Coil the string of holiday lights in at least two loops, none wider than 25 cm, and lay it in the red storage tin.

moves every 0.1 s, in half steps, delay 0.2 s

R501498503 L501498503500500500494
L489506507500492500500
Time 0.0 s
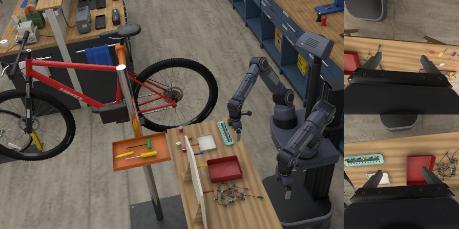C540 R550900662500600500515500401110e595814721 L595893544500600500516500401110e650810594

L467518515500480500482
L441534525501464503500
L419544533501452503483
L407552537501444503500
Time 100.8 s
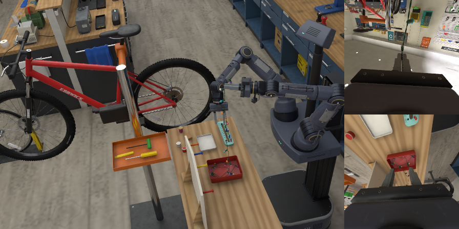C540 R528891681499590457600500498040e579821764 L533779626402495520480500402002e667792601

L526530542498504487500
L521544534498506487500
L515554521497506489500
L511560516496504488500
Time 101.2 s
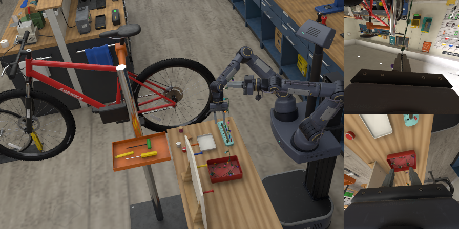C540 R528891681499590457600500498040e579821764 L538784634403503522478500402002e671792605

L509560512496504488500
L506552509499502490500
L506536506500502493500
L505520503
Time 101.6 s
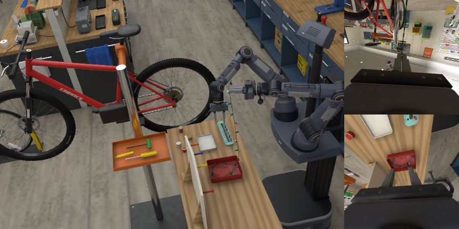C540 R528891681499590457600500498040e579821764 L540797637404512525475500403002e673792605

hold
hold
hold
hold
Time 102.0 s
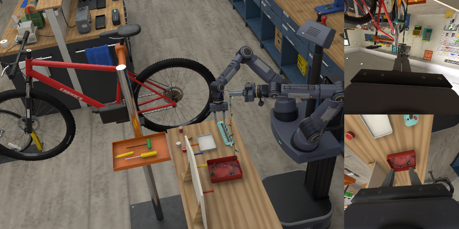C540 R528891681499590457600500498040e579821764 L540801638404514526474500403002e673792605

hold
hold
hold
hold
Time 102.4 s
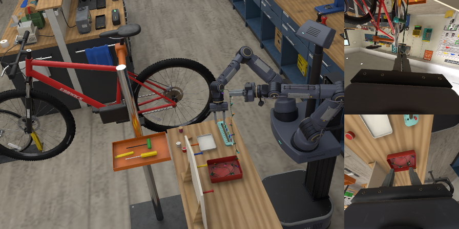C540 R528891681499590457600500498040e579821764 L540801638404514526474500403002e673792605

hold
hold
hold
hold
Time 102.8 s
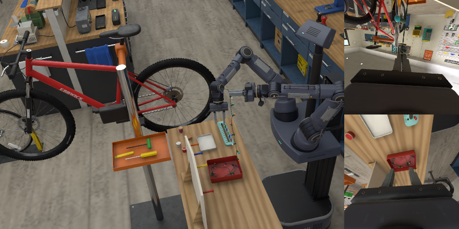C540 R528891681499590457600500498040e579821764 L540801638404514526474500403002e673792605

hold
hold
hold
hold
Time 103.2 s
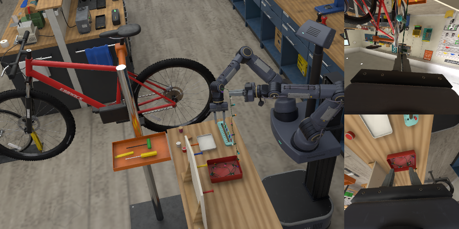C540 R528891681499590457600500498040e579821764 L540801638404514526474500403002e673792605

hold
hold
hold
hold
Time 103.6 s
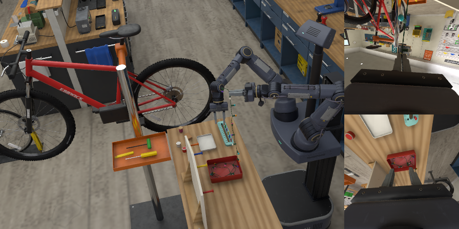C540 R528891681499590457600500498040e579821764 L540801638404514526474500403002e673792605

hold
hold
hold
hold
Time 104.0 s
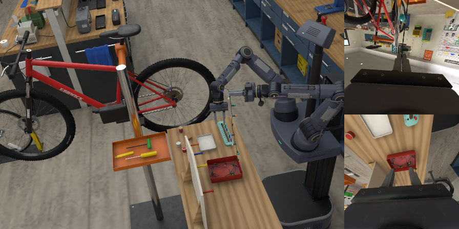C540 R528891681499590457600500498040e579821764 L540801638404514526474500403002e673792605

hold
hold
hold
hold
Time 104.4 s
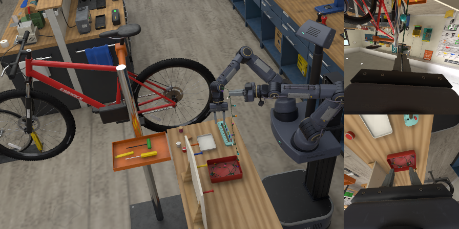C540 R528891681499590457600500498040e579821764 L540801638404514526474500403002e673792605

hold
hold
hold
hold
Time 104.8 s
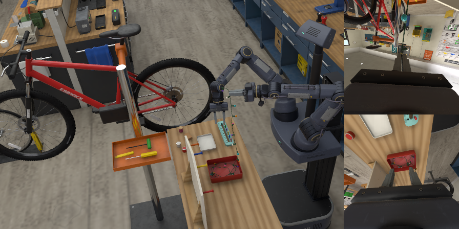C540 R528891681499590457600500498040e579821764 L540801638404514526474500403002e673792605

hold
hold
hold
hold
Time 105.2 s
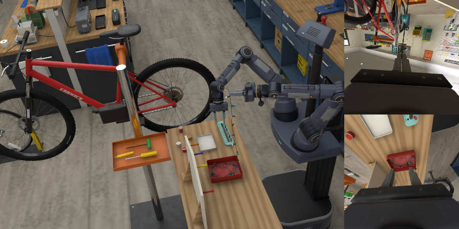C540 R528891681499590457600500498040e579821764 L540801638404514526474500403002e673792605

hold
hold
L495500504499500497500
L485504510
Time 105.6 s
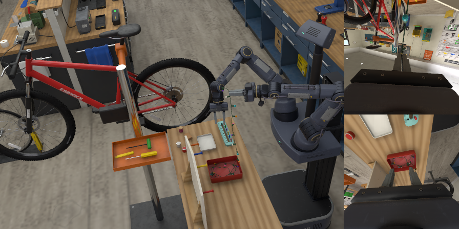C540 R528891681499590457600500498040e579821764 L540801638404514526474500403002e673792605

L474508517499500495500
L469510521499500495500
L475510515499500495500
L484508507
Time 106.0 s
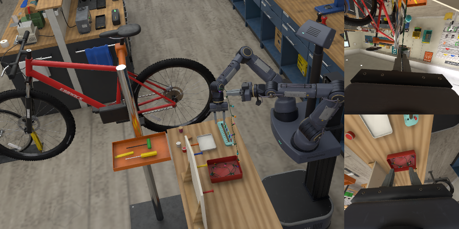C540 R528891681499590457600500498040e579821764 L536802640405517525474500403002e669791606

L490508505
L491508506499500497500
L491508504
L491508504499500497500
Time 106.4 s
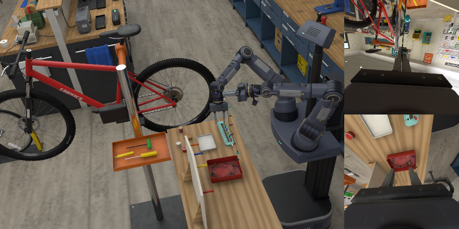C540 R528891681499590457600500498040e579821764 L531804642405519525474500403002e663790606

L491508504499502497500
L490512501
L489524496498500496500
L487538494497500493500
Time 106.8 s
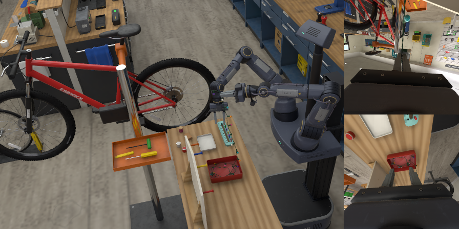C540 R528891681499590457600500498040e579821764 L529806643406522526474500404002e659790604

L487542494500500493500
L489540491500500493500
L492528493
L498512496
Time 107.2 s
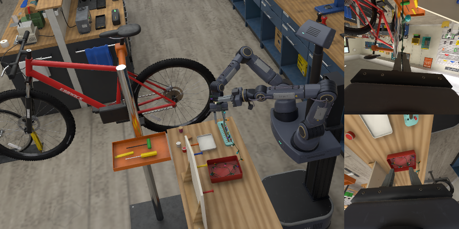C540 R528891681499590457600500498040e579821764 L525814642407526525474500403002e656789606

L503502499
hold
hold
hold
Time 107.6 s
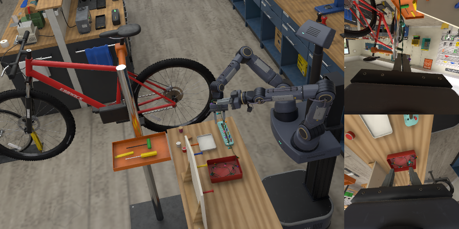C540 R528891681499590457600500498040e579821764 L524817641407527525474500404002e654789607

hold
hold
hold
hold
